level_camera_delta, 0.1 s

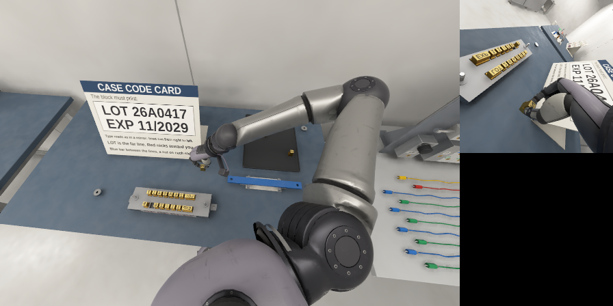R -101 541 265, 0 100 -1, -99 1 13, 3, tips 13 27 105, 13 49 106, 6 38 55, -9 36 49. Base. Head -25 59. Camera 641, 0 86 51, 100 0 0

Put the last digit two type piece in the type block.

R473499477500457500497t500506499i501493498m500499500r500500500 B500500500
